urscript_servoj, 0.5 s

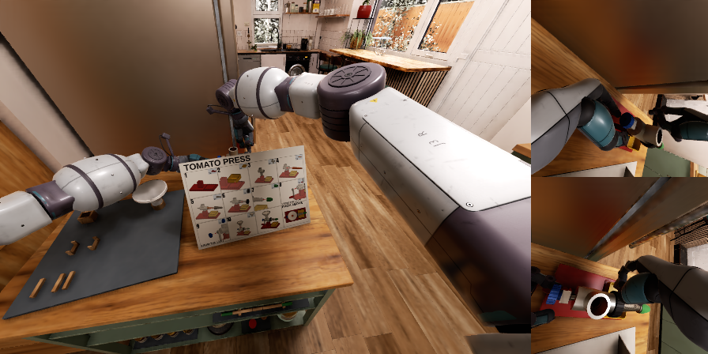R joints 123 7 -112 48 -88 85 -119, 906 -44 148, -48 -4 -87, 80 -44 -42, 0, tips 44 96 117, 41 136 150, 8 50 80. L joints 98 42 -87 73 133 -35 57, 894 92 112, -9 -99 -13, -72 -3 69, 20, tips 20 -30 153, 23 -87 155, 9 -54 92. Torso joints 448. Base. Head -10 41. Camera 216 -14 593, 74 -13 -66, -17 -99 0
servoj([2.1443, 0.1305, -1.9610, 0.8428, -1.5313, 1.4904, -2.0801]) # right
rq_move(255) # right
set_thumb([0.044, 0.096, 0.117]) # right
set_index([0.041, 0.136, 0.150]) # right
set_middle([0.008, 0.050, 0.080]) # right
servoj([1.7052, 0.7333, -1.5142, 1.2707, 2.3178, -0.6193, 0.9996]) # left
rq_move(212) # left
set_thumb([0.020, -0.030, 0.153]) # left
set_index([0.023, -0.087, 0.155]) # left
set_middle([0.009, -0.054, 0.092]) # left
set_torso([0.448])
set_base([0.000, 0.000, 0.0000])
set_head([-0.1672, 0.7140])

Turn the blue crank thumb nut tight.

servoj([2.1437, 0.1323, -1.9616, 0.8478, -1.5315, 1.4896, -2.0770]) # right
set_middle([0.007, 0.050, 0.080]) # right
servoj([1.7486, 0.7208, -1.5078, 1.2463, 2.3038, -0.6613, 1.0375]) # left
rq_move(213) # left
set_thumb([0.021, -0.030, 0.153]) # left
set_index([0.023, -0.085, 0.154]) # left
set_middle([0.009, -0.053, 0.092]) # left
set_torso([0.449])
